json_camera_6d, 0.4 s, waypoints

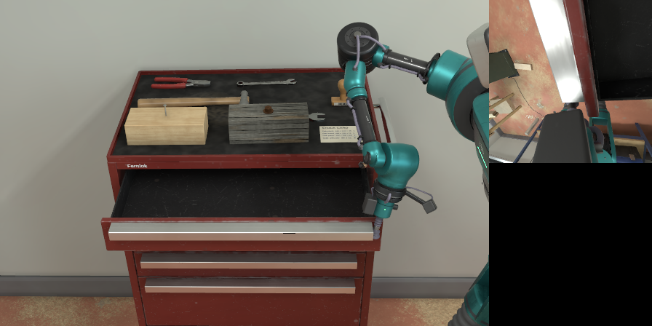R 283 159 1450, -21 90 38, 6 -37 93, 40. Camera 1887, -4 -82 -58
{"arm": {"position": [0.283, 0.159, 1.450], "rotation": [-0.976, -0.215, -0.027, 0.056, -0.373, 0.926], "gripper": 0.040}}

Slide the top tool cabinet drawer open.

{"arm": {"position": [0.297, 0.149, 1.444], "rotation": [-0.980, -0.195, -0.025, 0.050, -0.371, 0.927], "gripper": 0.040}}
